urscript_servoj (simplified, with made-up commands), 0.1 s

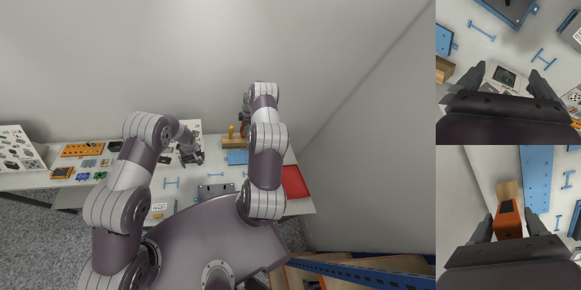R joints 29 54 22 62 -1 43 -96, 497 -432 182, -1 -1 -100, -93 38 1, 66. L joints -37 47 17 88 0 28 37, 408 -71 181, 0 0 -100, 0 100 0, 94. Torso joints 881. Base. Camera 7 -32 924, 50 -23 -84, -41 -91 0
right: servoj([0.5037, 0.9360, 0.3846, 1.0807, -0.0139, 0.7440, -1.6795])
right: rq_move(76)
left: servoj([-0.6421, 0.8268, 0.3011, 1.5278, -0.0009, 0.4860, 0.6429])
left: rq_move(0)
set_torso([0.881])
set_base([0.000, 0.000, 0.0000])

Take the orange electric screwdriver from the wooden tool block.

right: servoj([0.5038, 0.9350, 0.3849, 1.0813, -0.0139, 0.7433, -1.6786])
